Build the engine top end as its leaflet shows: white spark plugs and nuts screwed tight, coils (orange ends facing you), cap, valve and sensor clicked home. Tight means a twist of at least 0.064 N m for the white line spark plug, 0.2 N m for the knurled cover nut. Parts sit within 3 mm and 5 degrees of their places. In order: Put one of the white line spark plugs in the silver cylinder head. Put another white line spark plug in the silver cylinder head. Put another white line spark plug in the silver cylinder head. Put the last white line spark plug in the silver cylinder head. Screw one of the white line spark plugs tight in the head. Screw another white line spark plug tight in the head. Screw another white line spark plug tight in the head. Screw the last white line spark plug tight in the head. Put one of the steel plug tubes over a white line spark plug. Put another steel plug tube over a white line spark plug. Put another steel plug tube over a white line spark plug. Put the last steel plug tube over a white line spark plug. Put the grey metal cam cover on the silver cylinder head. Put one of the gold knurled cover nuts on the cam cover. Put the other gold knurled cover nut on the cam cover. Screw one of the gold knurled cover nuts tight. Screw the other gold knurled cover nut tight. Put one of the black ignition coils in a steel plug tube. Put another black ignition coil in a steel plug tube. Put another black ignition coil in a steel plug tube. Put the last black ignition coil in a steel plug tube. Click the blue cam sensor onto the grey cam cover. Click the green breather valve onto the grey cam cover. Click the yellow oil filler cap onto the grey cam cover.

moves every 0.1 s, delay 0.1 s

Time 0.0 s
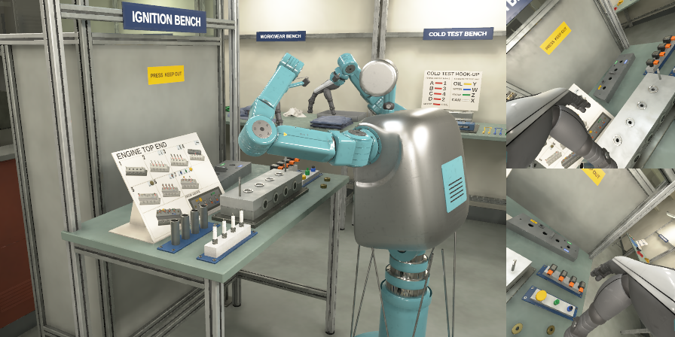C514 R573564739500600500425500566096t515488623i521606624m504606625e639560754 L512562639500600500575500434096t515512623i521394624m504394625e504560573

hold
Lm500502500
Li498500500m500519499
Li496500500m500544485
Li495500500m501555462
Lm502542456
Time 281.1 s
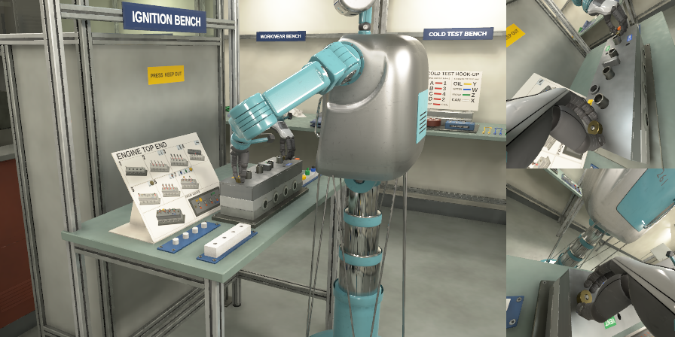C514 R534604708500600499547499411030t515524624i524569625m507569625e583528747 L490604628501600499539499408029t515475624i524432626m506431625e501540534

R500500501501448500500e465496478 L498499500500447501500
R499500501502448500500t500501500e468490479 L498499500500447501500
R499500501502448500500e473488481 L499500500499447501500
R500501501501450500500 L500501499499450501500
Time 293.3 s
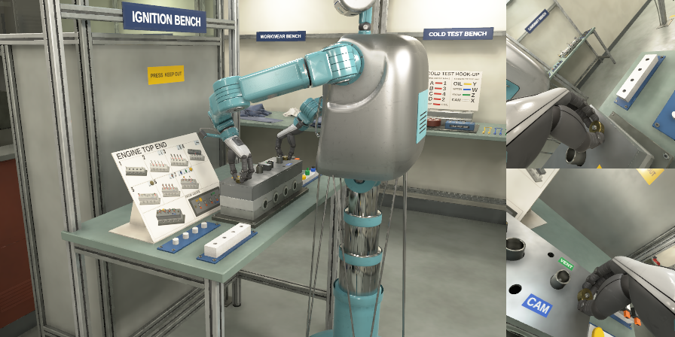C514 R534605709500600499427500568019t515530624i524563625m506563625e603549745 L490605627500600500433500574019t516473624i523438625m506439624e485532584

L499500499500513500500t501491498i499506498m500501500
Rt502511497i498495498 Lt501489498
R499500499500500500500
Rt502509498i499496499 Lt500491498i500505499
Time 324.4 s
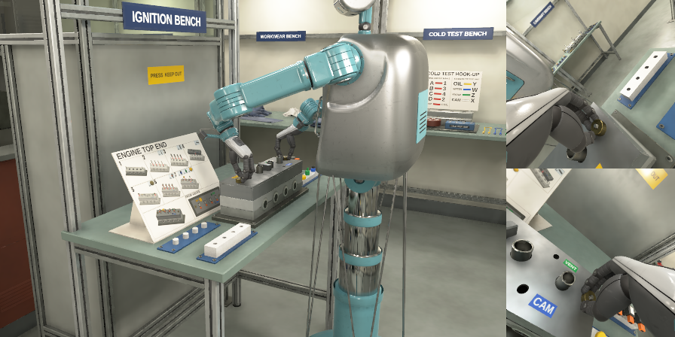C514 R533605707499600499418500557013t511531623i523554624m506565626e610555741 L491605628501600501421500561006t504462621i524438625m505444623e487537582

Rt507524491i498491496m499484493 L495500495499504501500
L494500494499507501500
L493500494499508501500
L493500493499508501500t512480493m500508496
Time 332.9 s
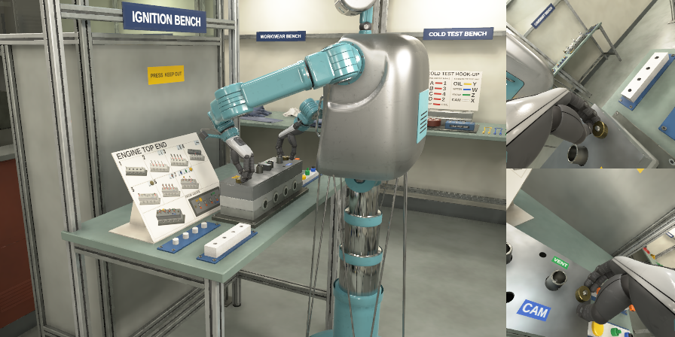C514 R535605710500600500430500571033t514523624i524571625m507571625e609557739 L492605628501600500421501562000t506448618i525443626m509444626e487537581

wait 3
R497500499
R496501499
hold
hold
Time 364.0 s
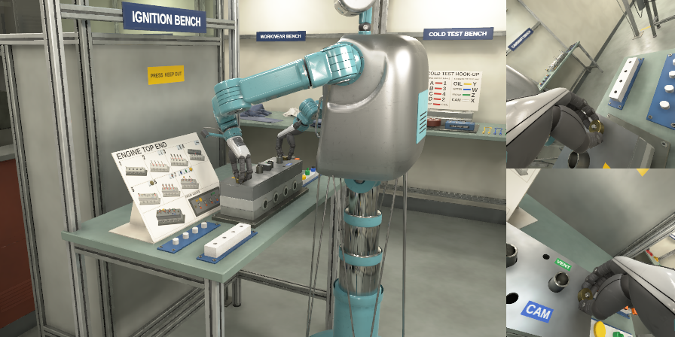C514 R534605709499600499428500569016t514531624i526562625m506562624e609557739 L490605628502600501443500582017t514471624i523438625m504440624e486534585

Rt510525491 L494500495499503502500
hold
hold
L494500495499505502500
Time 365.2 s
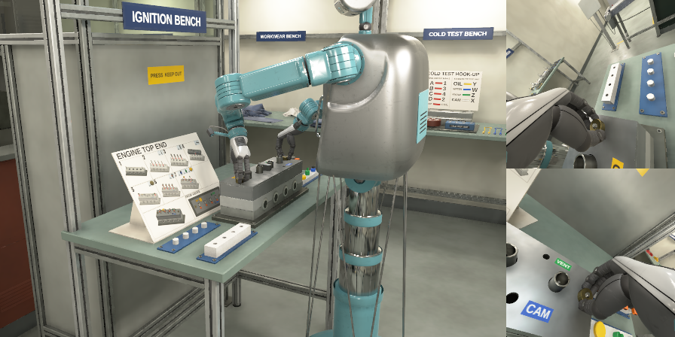C514 R534605709499600499428500569017t514531624i525562625m506563624e609557739 L490605628502600501464500593016t520471624i524437626m505442624e486531588

hold
Rt506519493i498486495m499494497 Lt498481494i498512496m501506497
Rt501507499i500495499m500499500 Lt499494499i499504499m500502499
Rt499500500i501500500m500501500 Lt500501500i500499500m500499500
Rt499499500i500501500m500503501 Lt500501500i500499500m500498500
Rt499499499i499502499m500503500 Lt500502500i500498500m501497500
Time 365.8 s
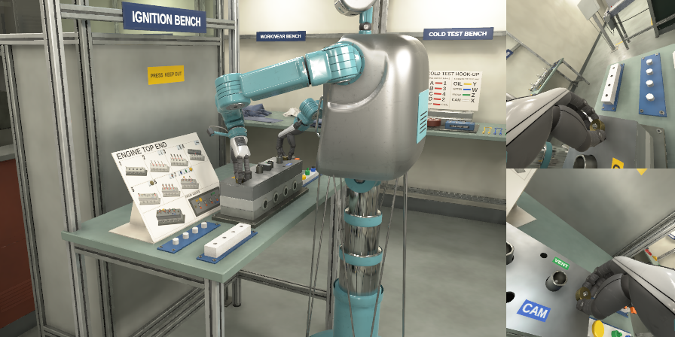C514 R534605710500600500428500570018t517529625i525564626m506560623e609557740 L490605628502600501465500594018t520472624i524436626m504442624e486530588

Rt499498499i499502499m500504500 Lt500502500i500497500m501499500
Rt500496500i500505500m500505501 Lt499505500i500493500m500494499
Rt499496500i500504500m500505501 Lt497504500m501492499
Rt499498500m500504501 Lt496502500i500497499m501492499
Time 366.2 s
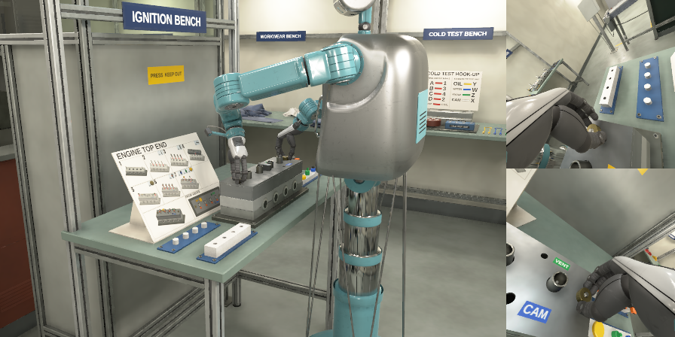C514 R534605710500600500428500570025t516526624i524567625m506565624e609557740 L488605626500600500465500594025t520474624i524433626m505436625e485530587

Lm502496500
R500500499500498500500 L501501500t498500500m501500501
R500500500500491500500 L503500501
R500500500500484500500 L505500502500499500500t499500500
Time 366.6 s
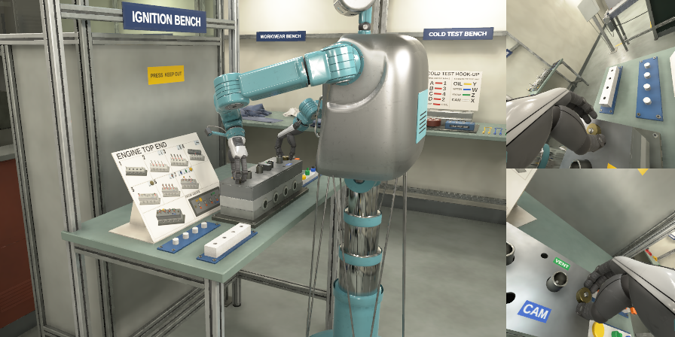C514 R534605710500600500428500569030t515524624i524570625m506568625e609557740 L488605627500600500465500594032t516476624i524430625m506429625e485530588

R499500499500481500500m500501500 L505500502500496500500
R499500499500480500500 L504500501500493500500
R499500499500480500500 L502500501
R500500499499480500500 L501500501500498500500
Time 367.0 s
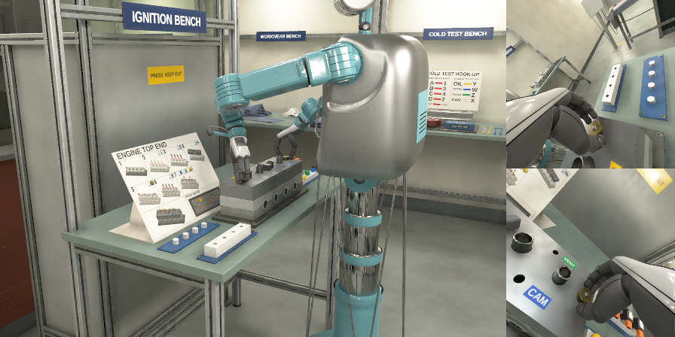C514 R534605709500600500412500548030t515524624i524570625m506569625e613552743 L490605627500600500460500592032t516477624i524430625m506430625e486531588

R500500499499481500500
R499500499499481501500e506484509 L500500500
R499500498500480501500
R499500498500481500500
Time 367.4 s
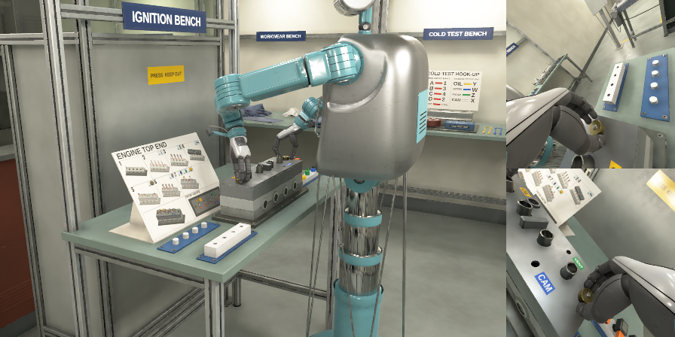C514 R534605709500600500402500520031t515524624i524570625m506569625e616546747 L490605628500600500458500591032t516477624i524430625m506430625e486531588

R499500498499488500500
hold
R500500500500500500500
hold
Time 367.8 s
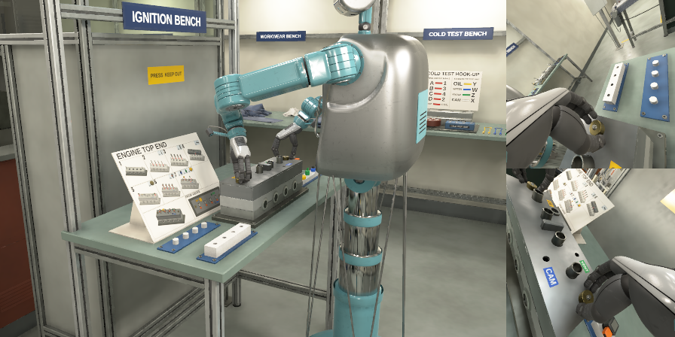C514 R533605708500600500400500502031t515524624i524570625m506569625e617542749 L490605627500600500459500591032t516477624i524430625m506430625e486531588

hold
Rt500502500i500499500m500498500
Rt500504500i500496500m500496500
hold
Rt500499500i500496500m500496500
Ri500496500m500496500
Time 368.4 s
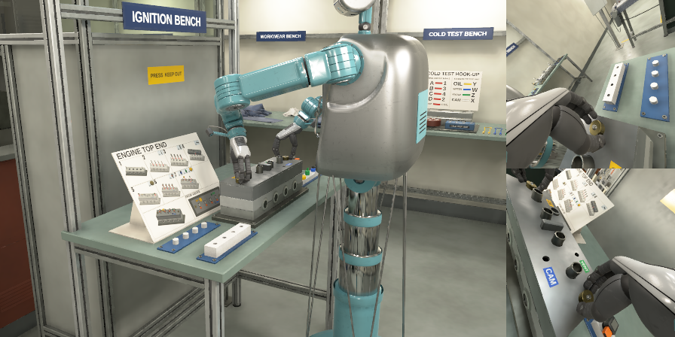C514 R533605708500600500400500503026t515526624i524567625m506566625e617543749 L490605627500600500459500591032t516477624i524430625m506430625e486531588

Rm500496500
Ri500496500m500501500
Ri500496500
Ri500496500
Ri500500501
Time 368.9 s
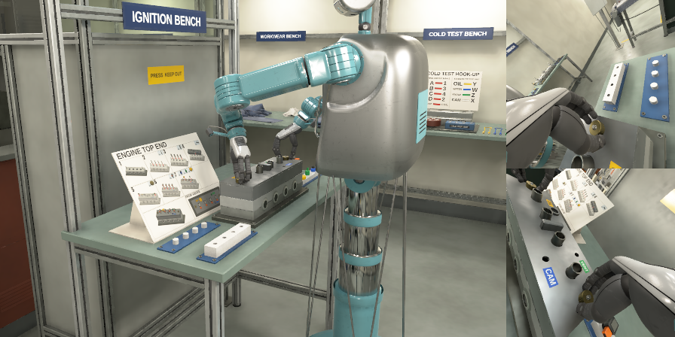C514 R533605708500600500400500503024t515524624i524562625m506565625e617543749 L490605627500600500459500591032t516477624i524430625m506430625e486531588

Rt501509499i499497499m500496499
R500500500500502500500t501514497i499495498m500493498
R500500500500510500500
R500499500500518500500t501514496i499493497m500493497
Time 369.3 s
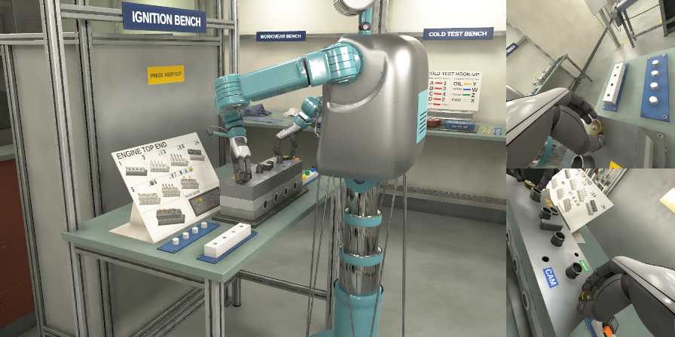C514 R533605708500600500400500506020t515527624i524560625m506564625e617543749 L490605627500600500459500591032t516477624i524430625m506430625e486531588

R500499500500523500500t502517495i498492497m499492497
R499499501501523500500t502517495i498492497m499491496
R500499501501514500500t502518494i498491497m499488495
R500499502500505500500t503520494i498490497m500487495
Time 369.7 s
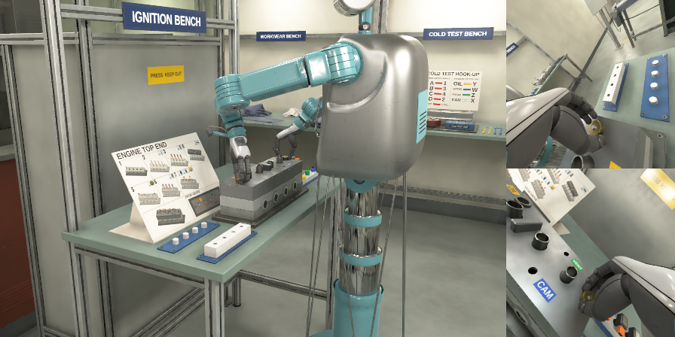C514 R533605708500600500406500535017t514530623i523559624m506564625e614549745 L490605627500600500459500591032t516477624i524430625m506430625e486531588

Rt504522492i498489496m499486494
Rt505525491i498489496m499485494
R501500502501501500500t505526490
R501500503501504500500
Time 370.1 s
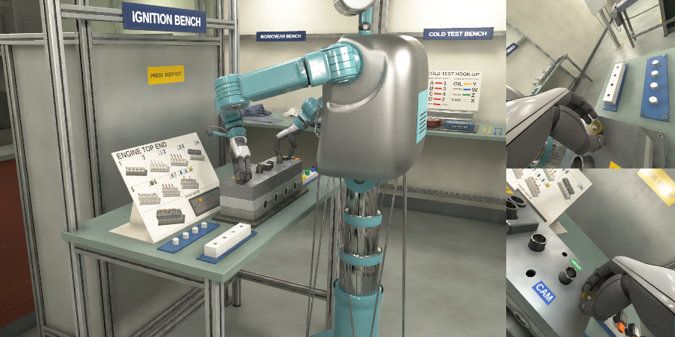C514 R533605708500600499407500537016t514530623i523558625m506563625e614550745 L490605627500600500459500591032t516477624i524430625m506430625e486531588

R501499504500507500500m499485493
R501500504500509499500
R502500505501509499500
R502500505501506500500
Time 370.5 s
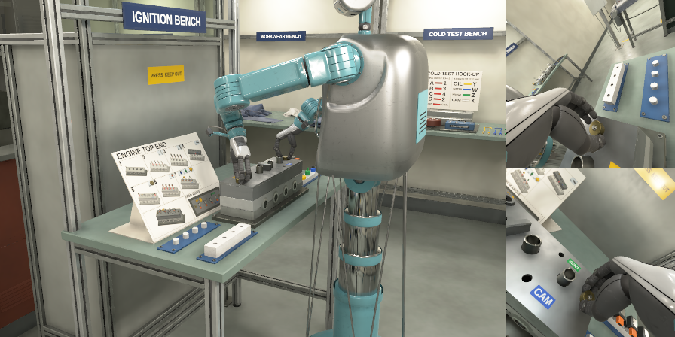C514 R533605708500600499411500546015t513530623i523558625m506564625e613552743 L490605627500600500459500591032t516477624i524430625m506430625e486531588

hold
hold
R502500505501505499500
R503500506501509499500
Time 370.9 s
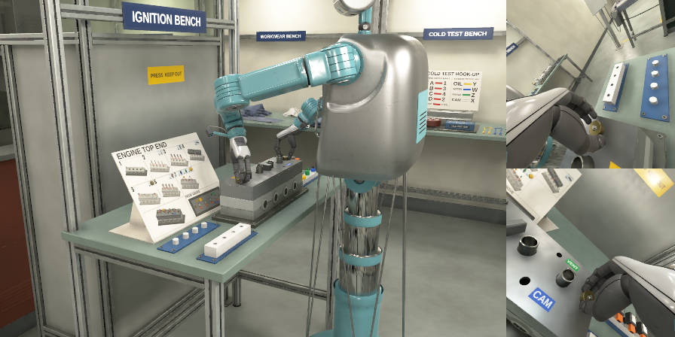C514 R533605708499600499413500549015t513530623i524557625m506564625e612553743 L490605627500600500459500591032t516477624i524430625m506430625e486531588

R503500506500510499500t508525491m500483493e496502498
R504500507501510499500e496501499
R504500507501507499500
hold
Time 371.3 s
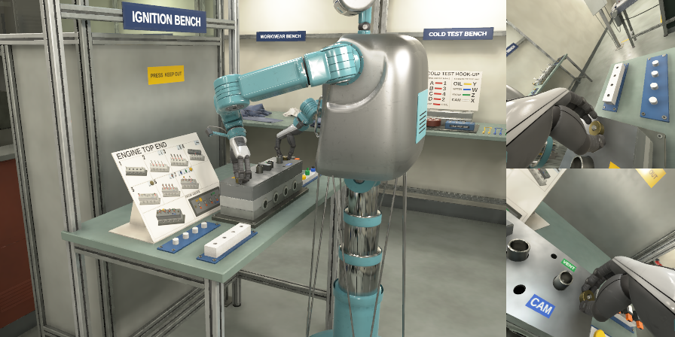C514 R533605708499600499420500560016t512530623i524557625m508564626e610555741 L490605627500600500459500591032t516477624i524430625m506430625e486531588

Rt509525490m497482491
hold
R503500506501502499500
R504500506501505499500t510526490
R504500506501509499500
R504500506501511499500
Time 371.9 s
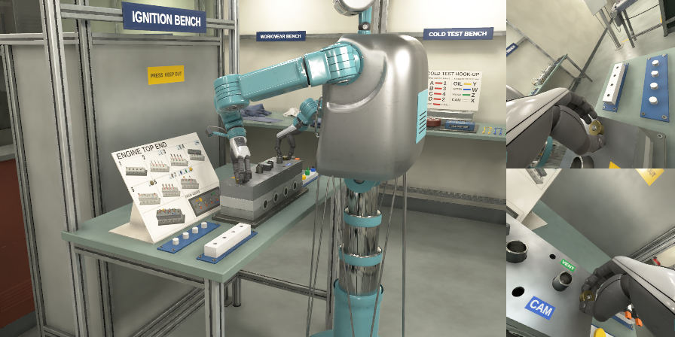C514 R533605708499600499422500562016t512530623i524557625m507564625e610555741 L490605627500600500459500591032t516477624i524430625m506430625e486531588

R505500506501510499500
R505500507501507499500t512526490m498481491
hold
hold
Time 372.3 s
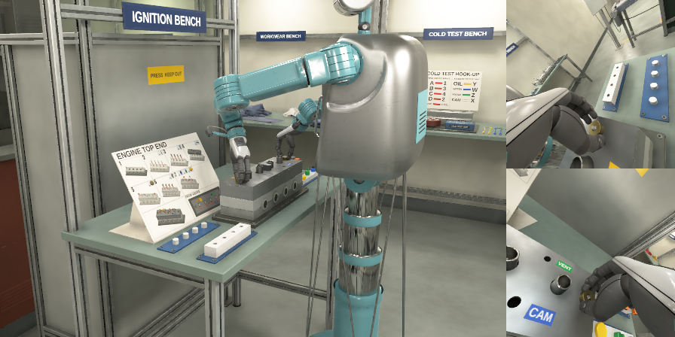C514 R533605708499600499429500570016t512530623i524557625m507565625e608558739 L490605627500600500459500591032t516477624i524430625m506430625e486531588

hold
R504500505500505499500
R505500505500509499500
R505501505501511499500
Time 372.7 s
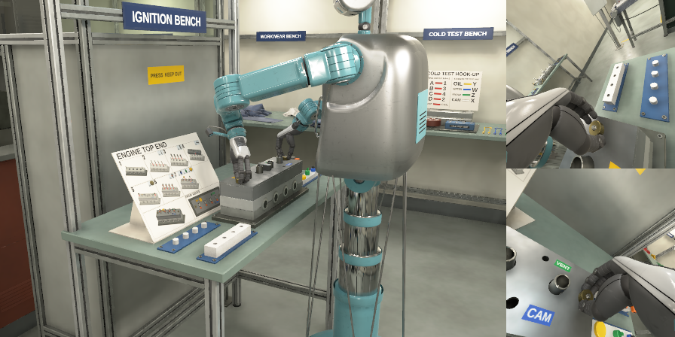C514 R533605709499600499431500572016t514530623i525559625m506563625e608558739 L490605627500600500459500591032t516477624i524430625m506430625e486531588

R505501505501511499500
hold
hold
hold
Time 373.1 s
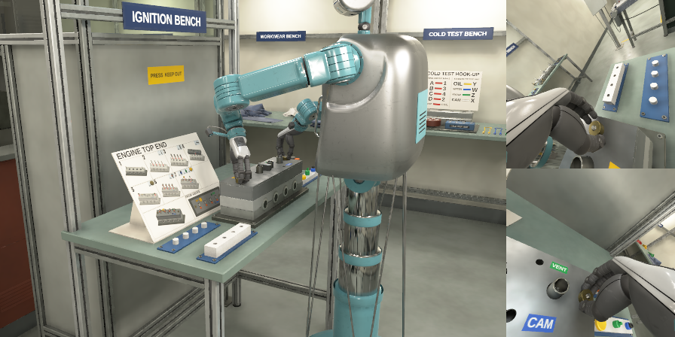C514 R533605709499600499439500580016t513530623i525559625m506563625e606560736 L490605627500600500459500591032t516477624i524430625m506430625e486531588

R505501505501506498500t513526490i496487495m499484492
R506501505501510498500
R506501505500512498500
R506501505500512498500
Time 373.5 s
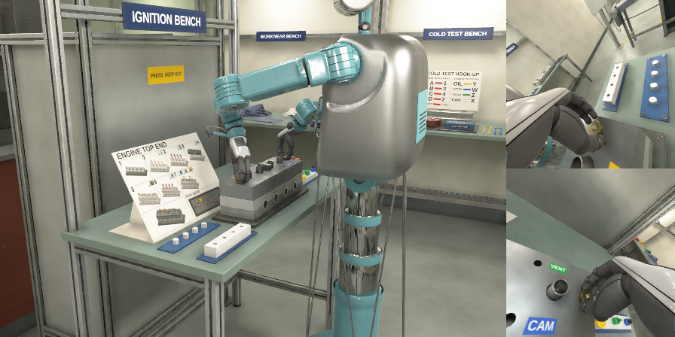C514 R533605708499600500444500583016t513530623i526559625m505563625e605561735 L490605627500600500459500591032t516477624i524430625m506430625e486531588

R507501504501511498500t498525490i496486495m501484494
R508501504501510499500
R508501505501507498500
R508501505501504498500
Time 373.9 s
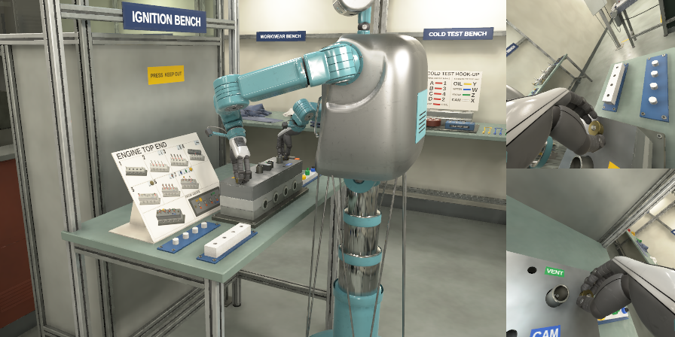C514 R533605708498600499456500590013t520533623i526557625m506564626e602564732 L490605627500600500459500591032t516477624i524430625m506430625e486531588

hold
hold
R508501505500505498500e499499501
R508501504500509498500e496499500
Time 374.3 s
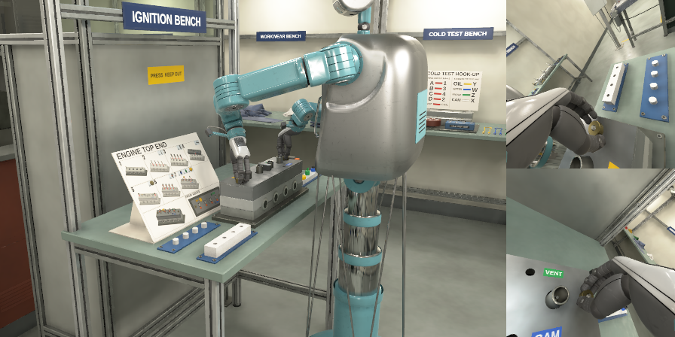C514 R533605708499600500458500591013t520533623i526557625m506565626e602564731 L490605627500600500459500591032t516477624i524430625m506430625e486531588

R508501504500510498500e491494504
R508502504501510498500e488488509
R509501505501507498500e492489508
hold
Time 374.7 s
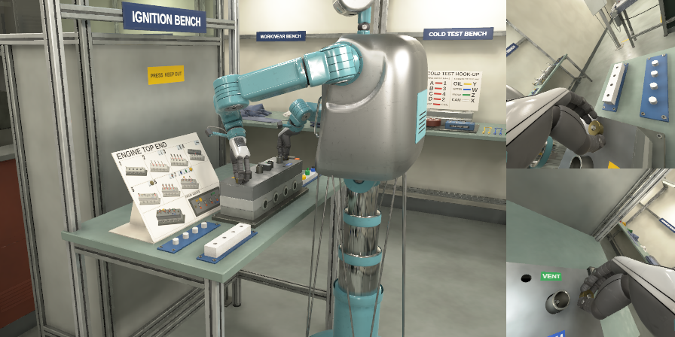C514 R533605708498600500469500595013t518533623i526556625m506565626e597562732 L490605627500600500459500591032t516477624i524430625m506430625e486531588

hold
Rt500519493i497491496m499485494
Rt500507498i499497499m500495498
Rt500499500i500501500m500501500
Rt500499500i499502500m500501500
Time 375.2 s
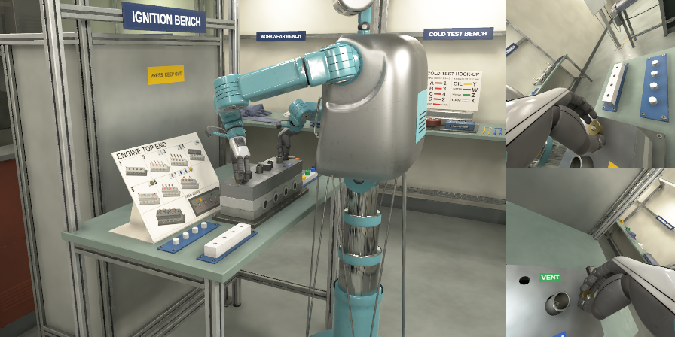C514 R533605708499600500471500596014t518532624i527556625m506566626e596561733 L490605627500600500459500591032t516477624i524430625m506430625e486531588

Rt500498500i499501500m500501500
Rt499500499i498499499m500502500
Rt498497500i499502499m500505500
Rt497494500i498509499
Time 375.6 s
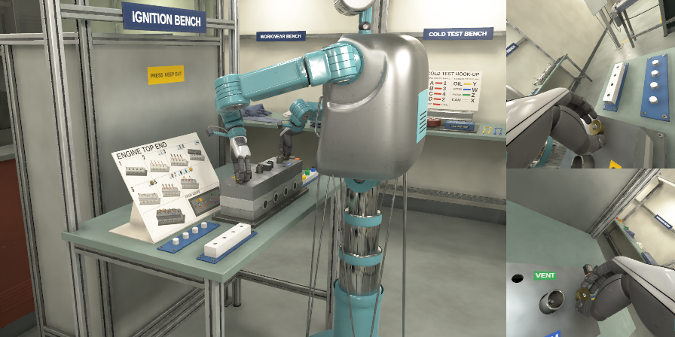C514 R535605709499600500472500596023t519527624i527563626m506568626e596561733 L490605628500600500459500591032t516477624i524430625m506430625e486531588

Rt496493500i498509498m500502499
Rt498496500i496508499
R499501499t499500500i498502500
R497501499i499499501
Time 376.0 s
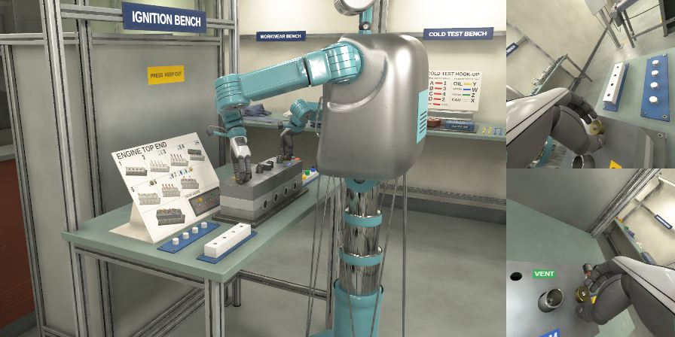C514 R535605709500600500472500596035t515521624i524572624m506571625e597561733 L490605627500600500459500591032t516477624i524430625m506430625e486531588

R496500499500499500500
R496500499500495500500
R497500499500493500500
R498500499500495500500
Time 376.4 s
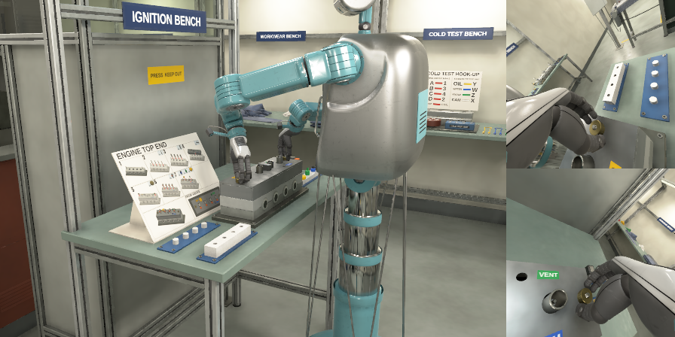C514 R534605709500600500468500595033t515523624i524571625m506571625e596561733 L490605627500600500459500591032t516477624i524430625m506430625e486531588

hold
hold
hold
R500490500
R500479500e492488508
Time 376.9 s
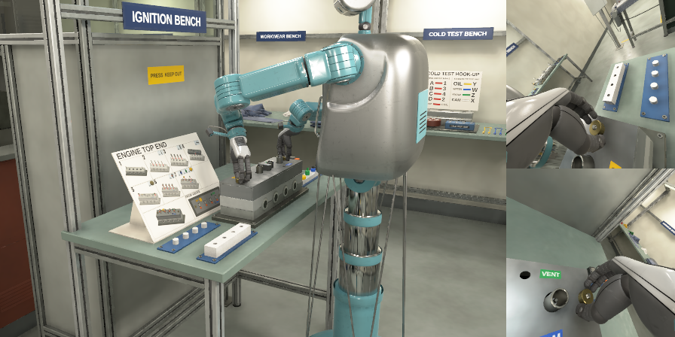C514 R533605709500600500465500594033t515523624i524571625m506571625e596560734 L490605627500600500459500591032t516477624i524430625m506430625e486531588

R500475500e483471518
R500478500e480465519
R500487501e488477512
Re495491504
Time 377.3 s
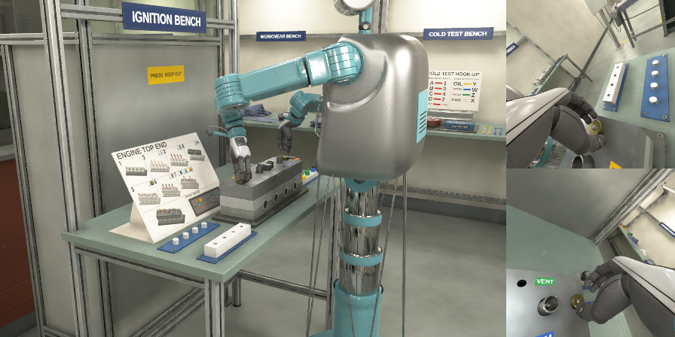C514 R533596709500600500465500594033t515523624i524571625m506571625e590551739 L490605627500600500459500591032t516477624i524430625m506430625e486531588

R500499500
hold
hold
Rt500497501i500505501m500496498
Rt499486502i497517502m499483486
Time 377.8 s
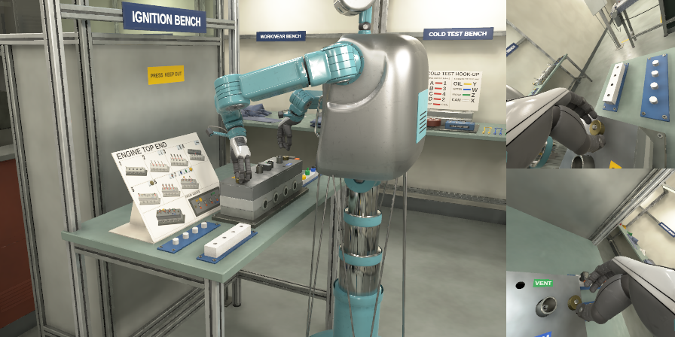C514 R533595709500600500465500594033t515523624i524571625m506571625e589548740 L490605627500600500459500591032t516477624i524430625m506430625e486531588

Rt500475501i495526501m499474469
Rt500473499i495528498m500478460
Rt501477497i494519496m501490468
Rm501498480
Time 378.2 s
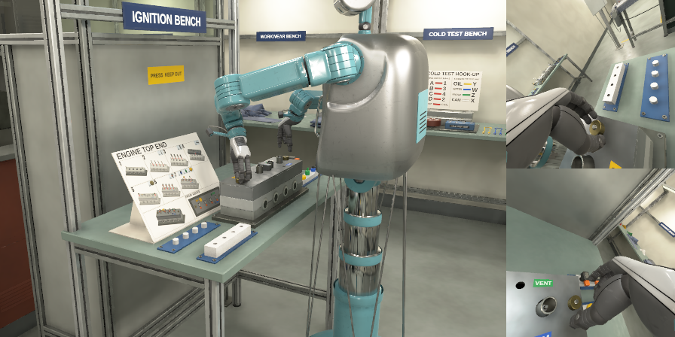C514 R533595709500600500465500594055t515501626i520597627m505545595e589548740 L490605627500600500459500591032t516477624i524430625m506430625e486531588

hold
Rm500500495
R500501502500499500500t499502501i499497501 L500498500
R498503511500494500500t499508502i499492502 L500489499
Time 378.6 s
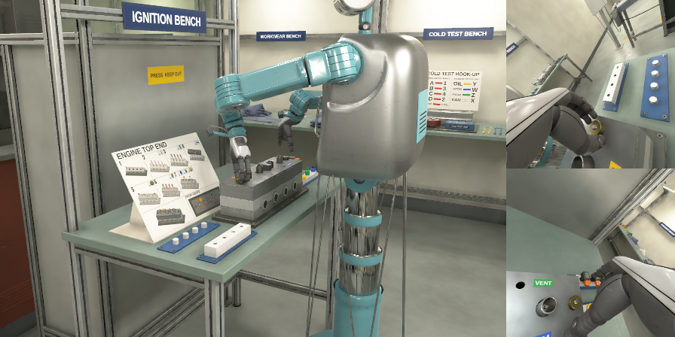C514 R533595709500600500465500594072t516488623i516606624m506543575e589548740 L490605627500600500459500591032t516477624i524430625m506430625e486531588

R497504521500489500500t500511501i500489501 L500479498500498500500e495484496
R496505528500485500500t500513501i500489501 L500475492500489500500e493478488
R494506531500483501500i500489500 L499476483500478500500e493482475
R494506531500483501500i500495500 L498481473500464500500e495489458
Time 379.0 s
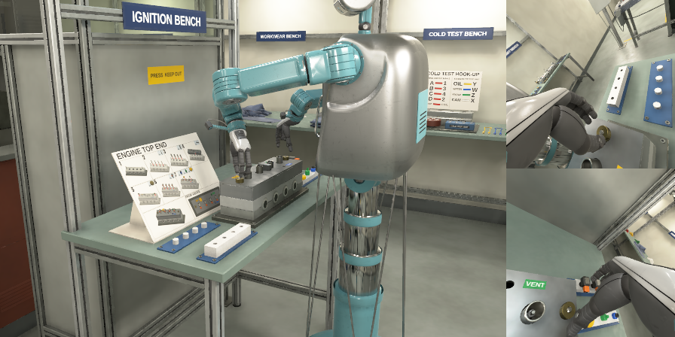C514 R532596716501600500452500588057t515497624i515594625m506543574e596544745 L490598626500600500453500588032t516477624i524430625m506430625e484525585

R494505531499483500500i500496500 L498485466500455499500
R494506531499483500500t500501498i500498500 L498488462500450499500
R495507531500483501500t500497500i500495500 L499489461500449499500
R496511529500483501500t500509500i501486499m500500498 L499488462500450499500
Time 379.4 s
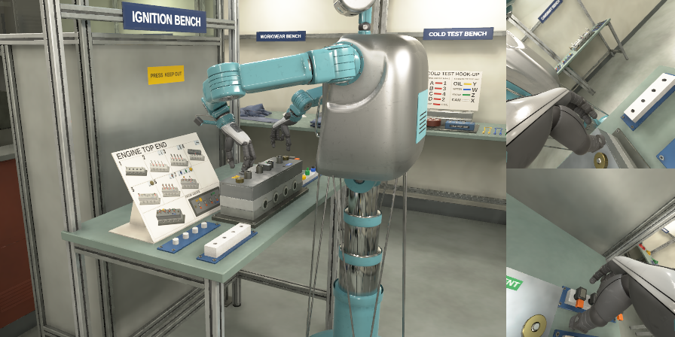C514 R529599730501600500431501573047t515504625i515588626m506543574e607537751 L489591613500600500410499544032t516477624i524430625m506430625e483522562

R496516526500483501500t500503500i500501500m500501500 L498488462500450499500
R496521522500484500500t500501499m500500501 L498488462499450499500
R497525516500487500500t500498499 L498488462499450500500
R499525509500492501500i500502500 L498488462500450500500
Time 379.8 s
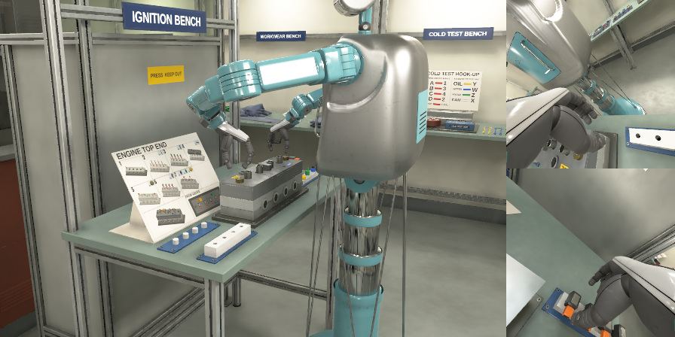C514 R528606741500600500416500554042t515507625i515585626m506544574e614534752 L488585596500600500404500471032t516477624i524430625m506430625e494519533

R500522504 L499488462500450500500
R500514501 L498488462500450500500
L498489462500451500500
L499489465501455500500e559486471
